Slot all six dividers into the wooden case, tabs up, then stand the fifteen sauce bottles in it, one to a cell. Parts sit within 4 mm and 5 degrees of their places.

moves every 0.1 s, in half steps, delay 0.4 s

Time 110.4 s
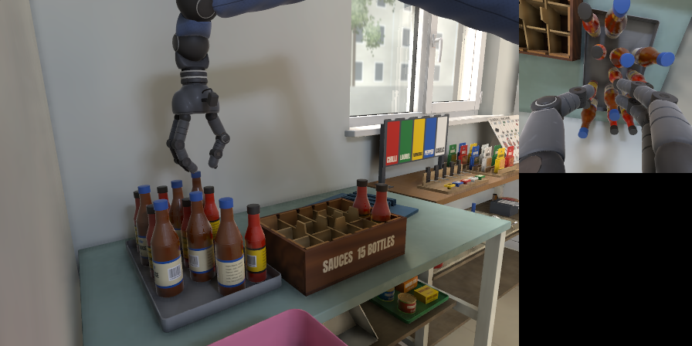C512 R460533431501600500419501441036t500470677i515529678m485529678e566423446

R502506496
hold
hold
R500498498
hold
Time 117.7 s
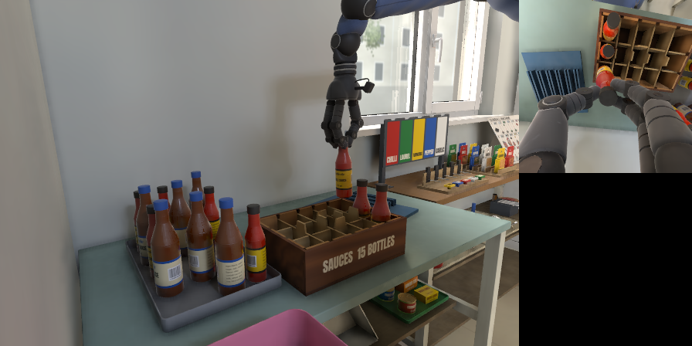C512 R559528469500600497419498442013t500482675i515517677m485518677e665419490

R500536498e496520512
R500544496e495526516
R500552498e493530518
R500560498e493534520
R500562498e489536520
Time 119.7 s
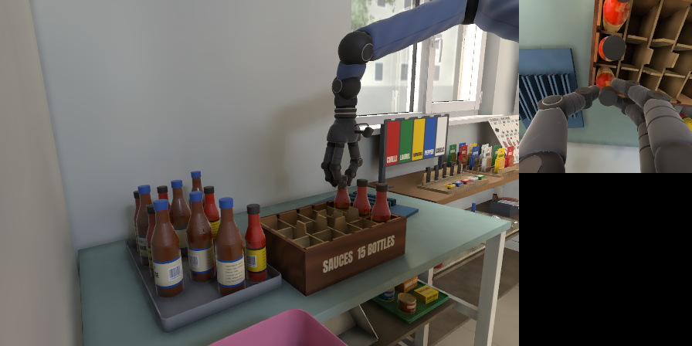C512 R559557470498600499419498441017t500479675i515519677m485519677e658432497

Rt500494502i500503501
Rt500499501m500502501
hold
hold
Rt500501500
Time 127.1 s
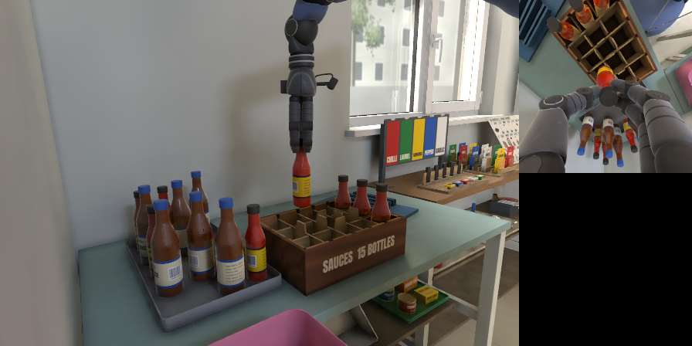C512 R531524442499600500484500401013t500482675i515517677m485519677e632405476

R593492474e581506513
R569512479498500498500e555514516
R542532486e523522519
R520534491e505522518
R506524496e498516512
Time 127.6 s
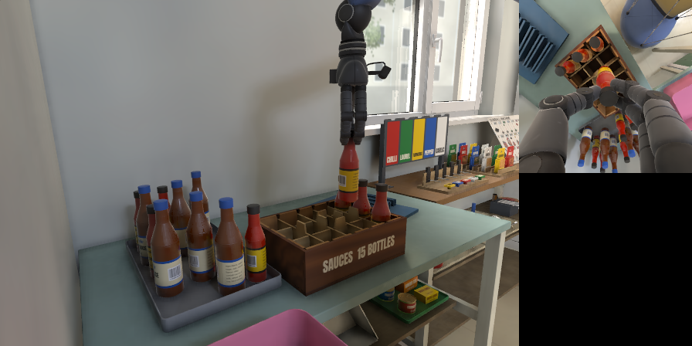C512 R558521435500600499485499401013t500482675i515517677m485519677e656404479

R502510496
R502502496
hold
hold
hold
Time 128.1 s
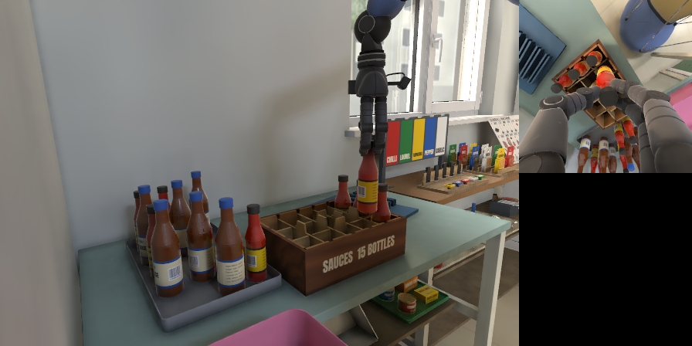C512 R564528434501600498484499401013t500482675i515517677m485519677e658408482

R498502498
R500510498498500500500
R500522498
R500530498500500502500
R500540496e489524516
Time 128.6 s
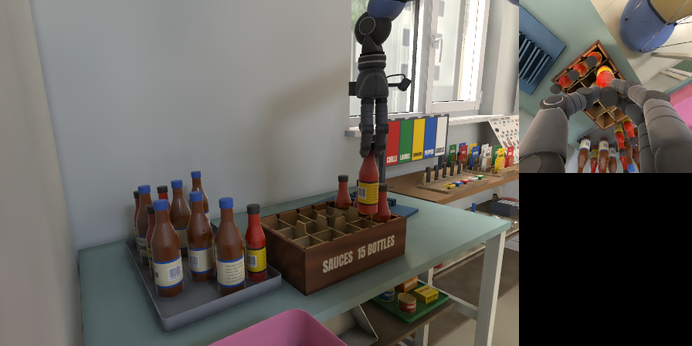C512 R564529434500600498484499401013t500482675i515517677m485519677e657408482

R502548496e483526519
R502558496t500522490i500482492m500479491e477532521
R500562498e475536523
R500560498e477538523
R500554498e479536521
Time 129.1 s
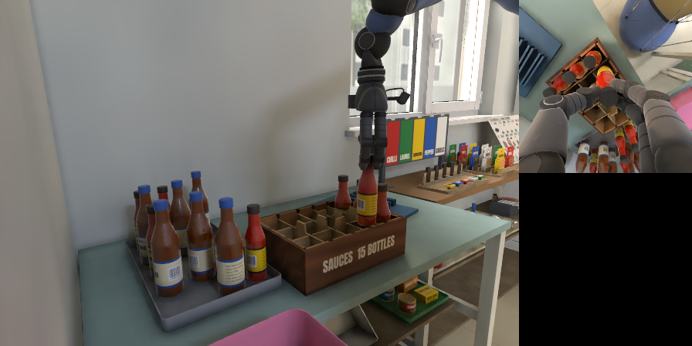C512 R564539434500600498485498401013t500482675i515517677m485519677e653413486

R500540496e485528515
R500524496e492520510
R500510496e500512508
R502504498e502510506
R500500498e504508506
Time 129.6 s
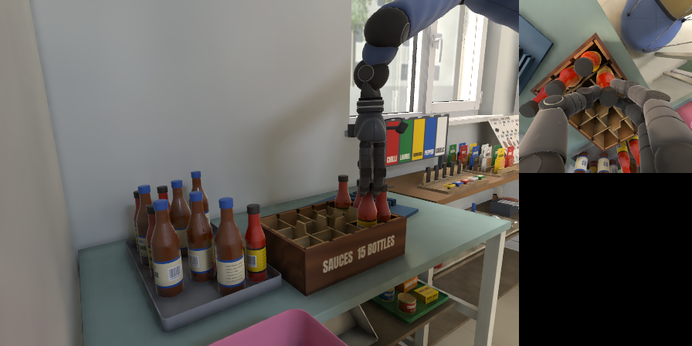C512 R564555434500600498485498401013t500482675i515517677m485519677e646421490

R500502498t500517493i500486495m500484494e504506504
Rt500506498i500495498m500494498
Rt500499500i500501500m500501500
Rt500498500i500502500m500502500
Rt500497500i500503500m500503500
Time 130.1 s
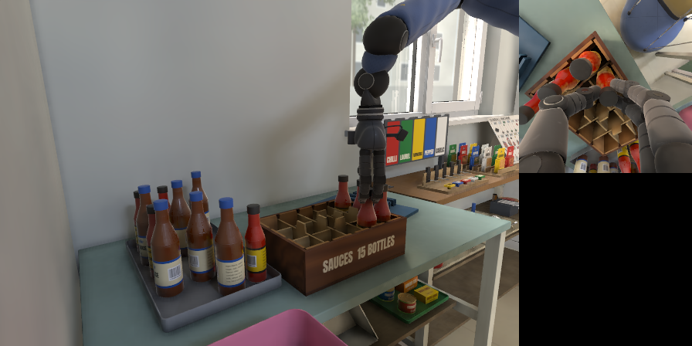C512 R564557434499600498485498401013t500482675i515517677m485518677e645422491

Rt500496500i500505500m500504500
Rt500493501i500508501m500506501
Rt500492501
Rt500493501
Rt500497501
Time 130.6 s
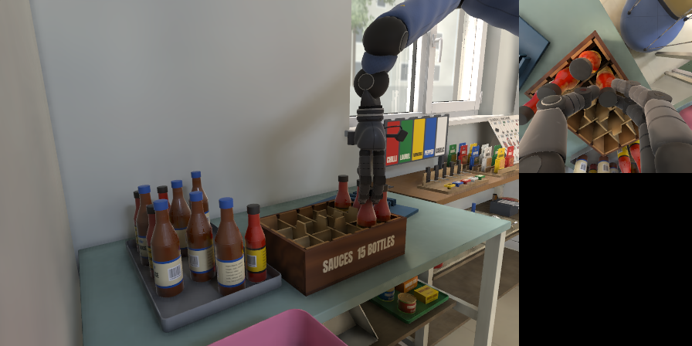C512 R564557434500600498485498401020t500478675i515520677m485522677e645422491

Rt500500501m500501500
Rt500501500
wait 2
R500482496t500498500i500503500m500502500
R500464496
R498438496
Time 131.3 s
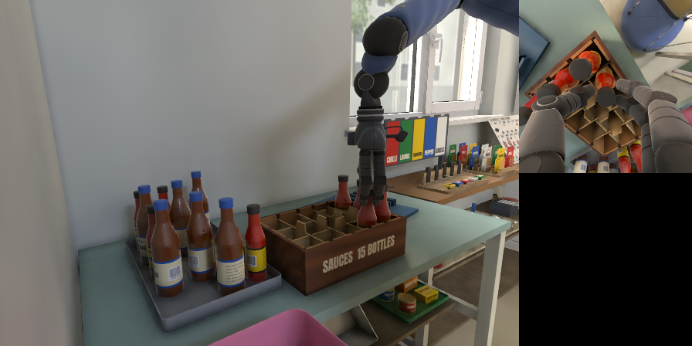C512 R564557434500600498485498401033t500471677i515526678m485527678e645422491

R492420494500498500500e531462479
R469424487500494500500e503458472
R445442480500490498500
R417464473502486498500
R397480470502482500500e405482470
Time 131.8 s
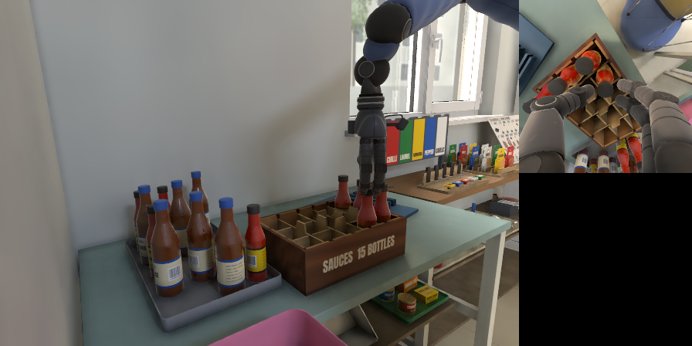C512 R564546433499600498485498401037t500470677i515529678m485529678e650417488

R391486466502480500500e401486466
R391486464500480502500e402490462
R393486464500482502500e406492462
R393486466502482502500
R393486466502480502500
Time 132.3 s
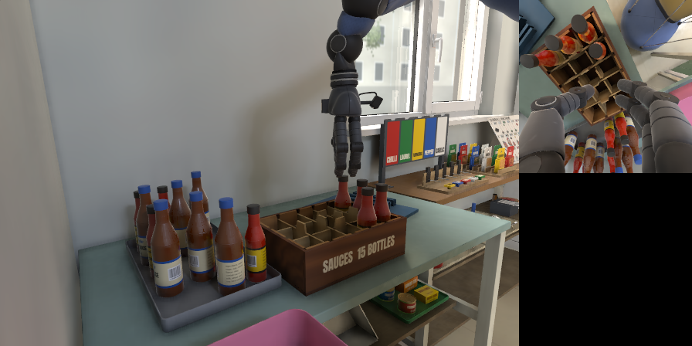C512 R542537427501600499499499400037t500469677i515529678m485529678e630409478

R391488464502480502500e410500449
R393488466502480502500e414498445
R401490468502482502500e420502449
R423504475502486502500e435510464
R449522482500490502500e451520482
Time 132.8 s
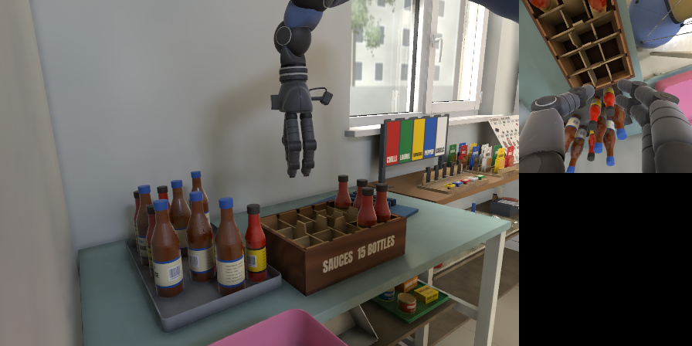C512 R513534419501600499516499401037t500469677i515529678m485529678e605407465

R476528491
R492522496
R500512498
R500506496
R500502496
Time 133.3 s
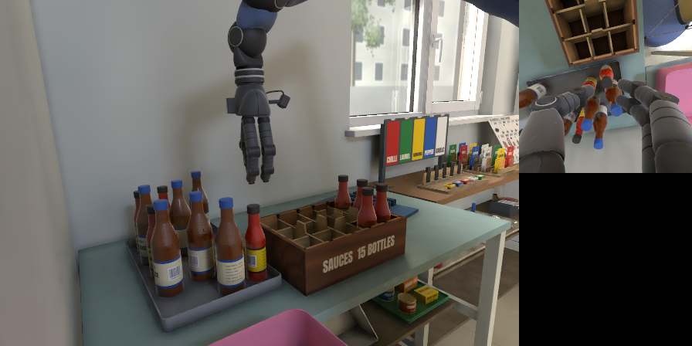C512 R495537413501600500528500404037t500469677i515529678m485529678e589409456

hold
hold
hold
hold
hold
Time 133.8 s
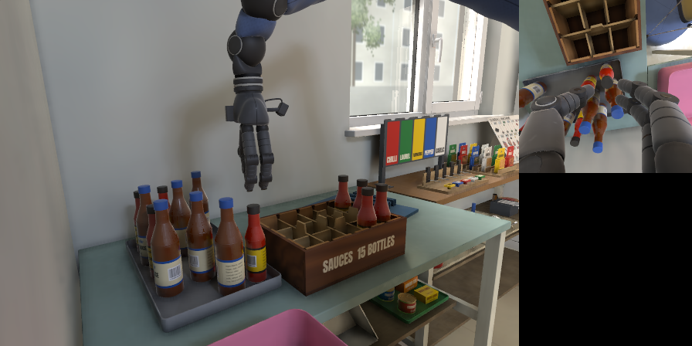C512 R495539413500600500527500404037t500469677i515529678m485529678e588410457

R502498498
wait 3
R500510496
R498526496
R498546496
R498560496e474534509
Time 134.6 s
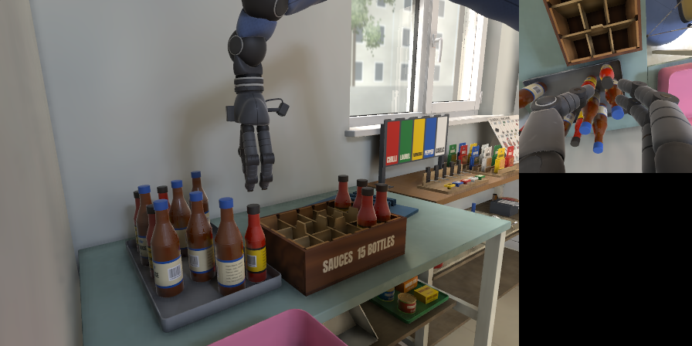C512 R495539413500600500527500404037t500469677i515529678m485529678e588410457

R500560496
R500550496t500504500i500496500m500495500
R500534496t500512500i500489500m500487500
R500522496t500512500i500489500
R500510498t500511500i500489500m500494500
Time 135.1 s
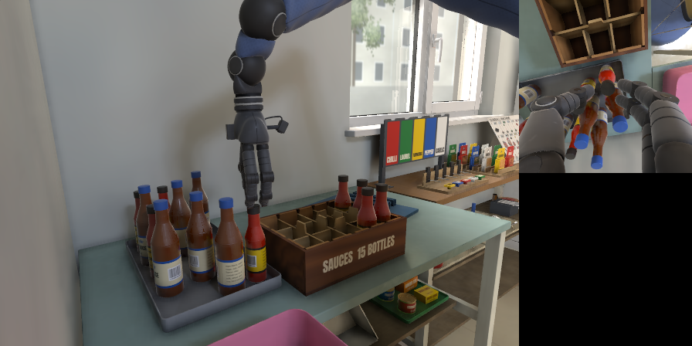C512 R495552413501600500527500404037t500469677i515529678m485529678e583417459

R500504498t500499500i500495500m500502499
Rt500505498i500497499m500494498
Rt500515493i500491496m500486495
Rt500520492i500489495m500483494
hold
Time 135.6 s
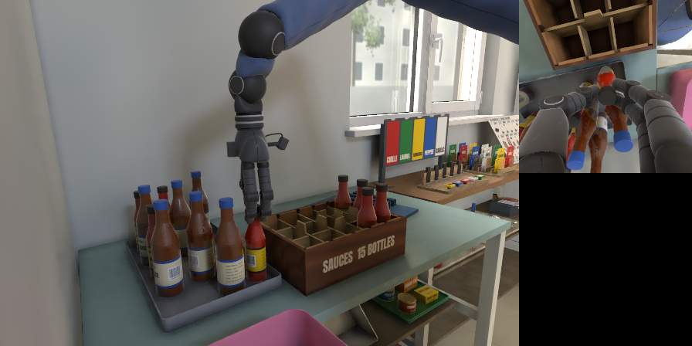C512 R495558413500600500527500404018t500479677i515518678m485521678e581421460

R502494498m500484494
R502484498
R500468496i500489496m500483494
R500438496t500520491i500487495m500481493e517466485
R500410496t500522490i500486494m500479492
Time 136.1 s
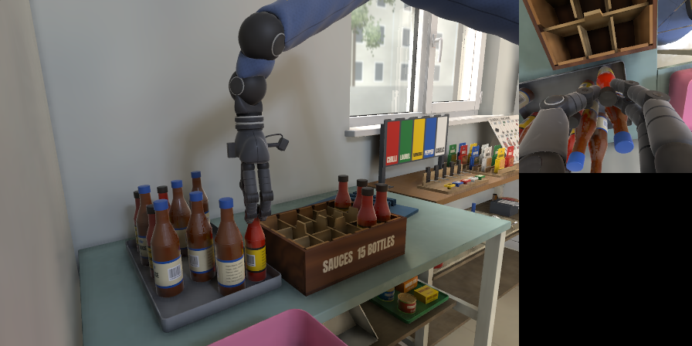C512 R495558413500600500527500404013t500482676i515517677m485519678e581421460

R506394500t500523489i500485494
R516392505500504500500t500522490
R537406519500510500500i500486494e560454504
R557422530500516500500t500521490e573460515
R576448543500522498500e583478535
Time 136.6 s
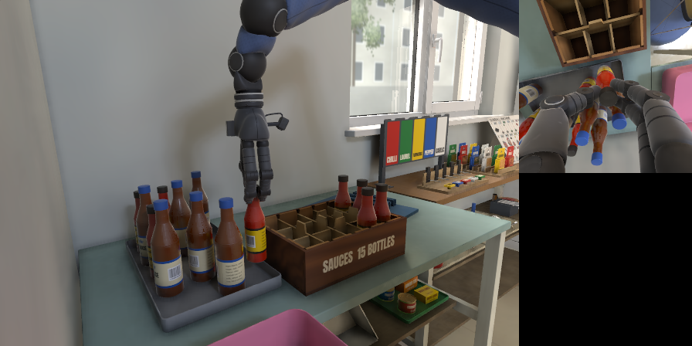C512 R495541413500600500527500404013t500482676i515517677m485519678e588411458

R588470549500526498500e588494547
R594486552498528498500e590502551
R596490552498528498500e594504550
R594492550500526498500e594508546
R594490550500526498500e598510542
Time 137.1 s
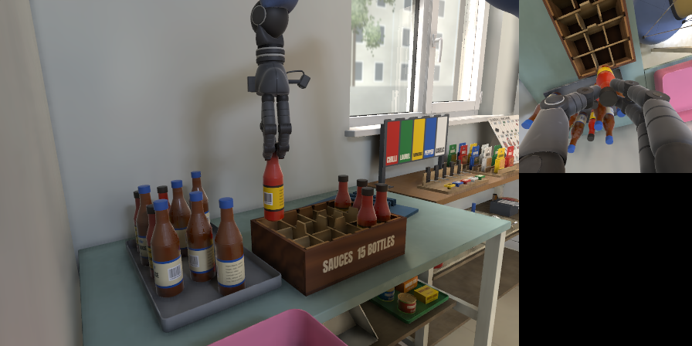C512 R511524422500600500512500401013t500482676i515516677m485519678e609403464

R594490550500528498500e600512538
R594490550500528498500e601514536
R590492549500526498500e599518532
R584496545500524498500e591520527
R561510532500518498500e563522522
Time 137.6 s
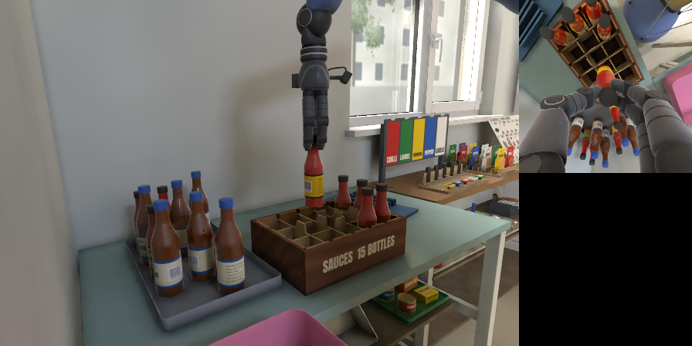C512 R536523437499600499487499401013t500482676i515516677m485519678e636405476

R539524521500512498500e533522519
R516528509e509520516
R504520500500502498500e498514510
R502508496
R502500496
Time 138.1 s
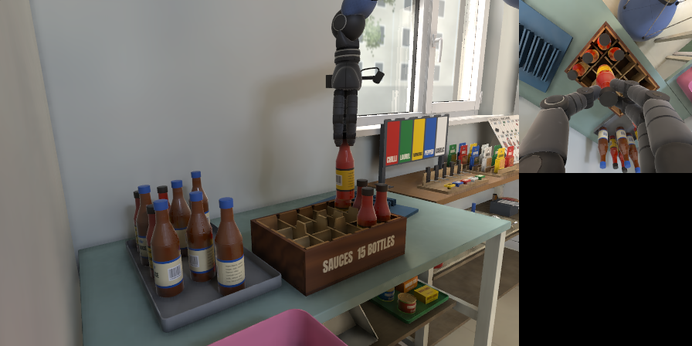C512 R555525448499600498468498405013t500482676i515516677m485519678e656410483

hold
R500496498
hold
hold
hold
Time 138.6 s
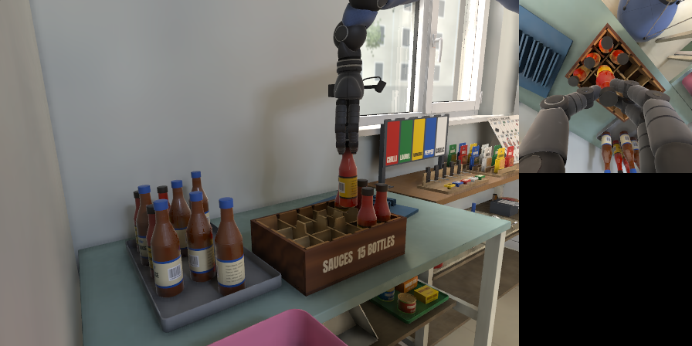C512 R556528448500600498467498405013t500482676i515516677m485519678e656411484

hold
R500496496
R500498496500500502500
R500500496
R502500498500500504500
R500502498
R500506496
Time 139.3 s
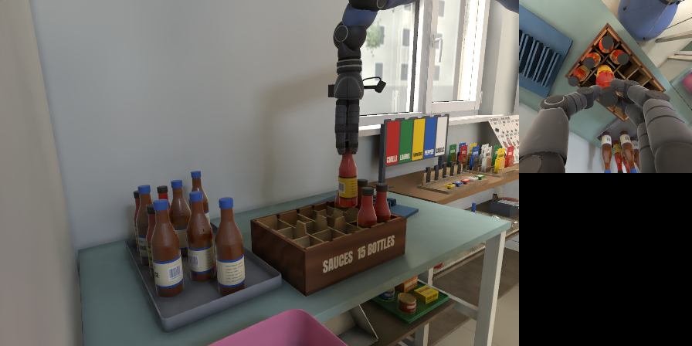C512 R556529448500600498467498405013t500482676i515516677m485519678e656411484

R500512496500500502500
R500518496
R500528498
R500536498e488520512
R500544496e484522513
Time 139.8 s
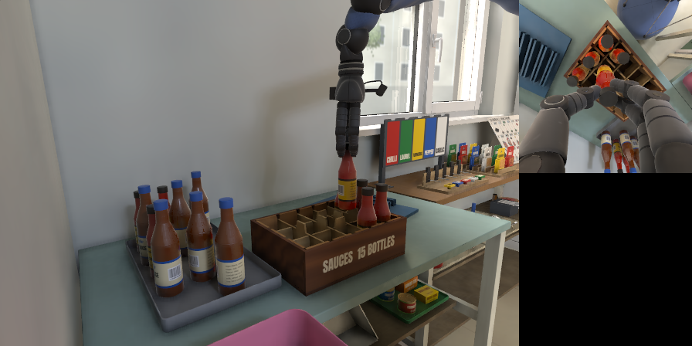C512 R556531448498600498467497405013t500482676i515516677m485519678e657414486

R500550496e483526515
R500552496
R502550498
R502546498
R500538498
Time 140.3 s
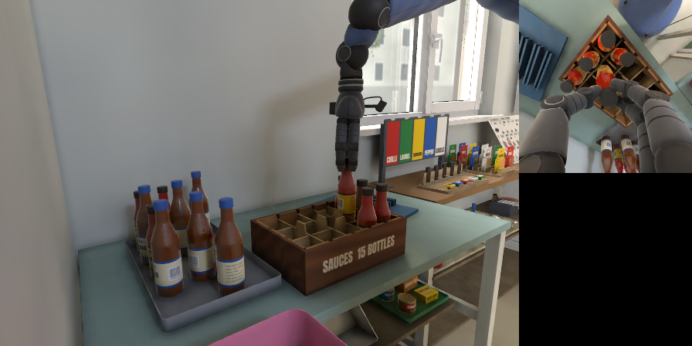C512 R555543448497600498467497405013t500482676i515516677m485519678e653418489

R500526496
R500516496
R500508496e498504502
R500504498
hold
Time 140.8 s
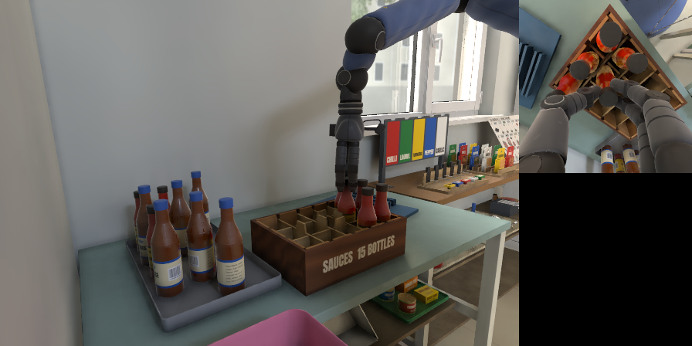C512 R556555448497600498467497406013t500482676i515516677m485519678e649425493

R502500498t500515494i500490497m500483494
Rt500505498i500497499m500494498
Rt500499500i500501500m500501500
Rt500498500i500502500m500502500
Rt500497500i500504500m500503500
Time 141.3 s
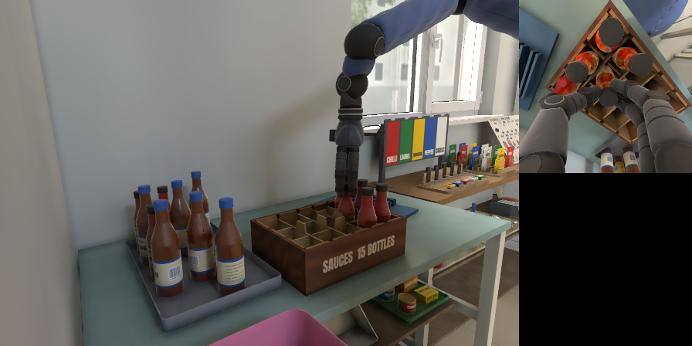C512 R556557448497600498467497405013t500482676i515516677m485519678e648426493

Rt500496500i500505500m500504500
Rt500492500i500509501m500508500
Rt500492500i500507501m500506500
Rt500493501m500503500
Rt500498500
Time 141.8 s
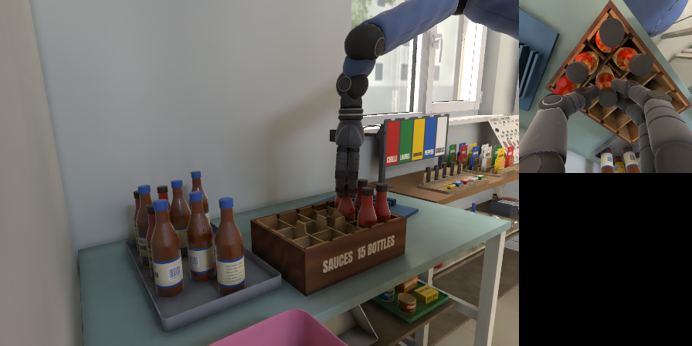C512 R556557448497600498467497405020t500478676i515520677m485522678e648426493

hold
Rt500501500
Rt500501500
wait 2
R500484496t500498500i500502500m500502499
R498466496
R498440496i500502500m500502500
R494420494e521464479
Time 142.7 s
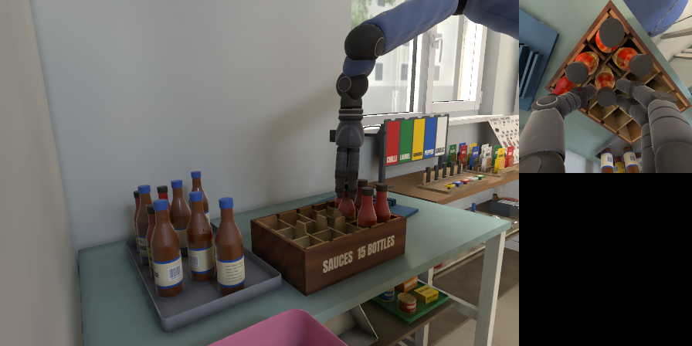C512 R556557448497600498467497405033t500471676i515527678m485527679e648426493

R474422489502496500500e497458474
R449440482502492498500e463464473
R421464473502486498500e427476473
R403482468502484498500e405482472
R395488464502482498500e395488470
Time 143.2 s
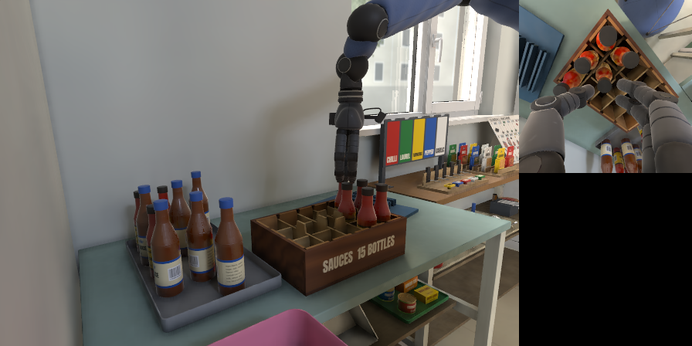C512 R554542447497600498469497405037t500469676i515529678m485529678e651418489

R395486464502482500500e399490466
R395488464500484500500e403492464
R395488464500484502500e402496460
R393488464502482502500e404498456
R393488464502482502500e404500452
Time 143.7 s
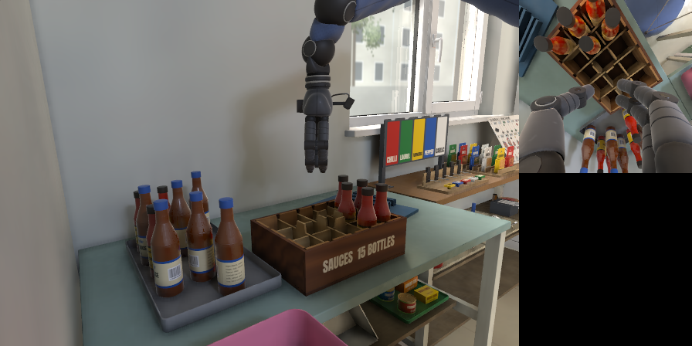C512 R529537440499600499482499402037t500469676i515529678m485529678e626412479

R395488464502482500500e408502447
R397488466502484500500e412504445
R399490466502484502500e416506443
R405492468502484502500
R429508475502488502500
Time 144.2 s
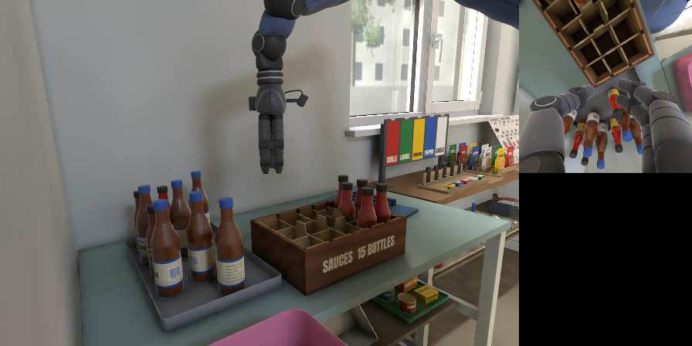C512 R501534431500600499498499400037t500469676i515529678m485529678e600410466

R453524484500492502500
R480528493
R494520496
R500512496
R500506496
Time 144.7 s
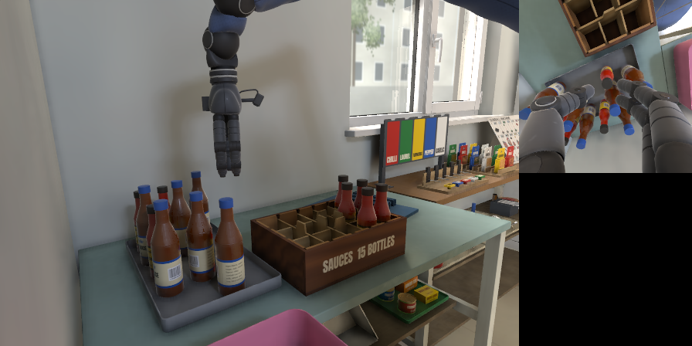C512 R480536424501600500510500401037t500469676i515529678m485529678e582413454

hold
hold
hold
R500510498
R500526498
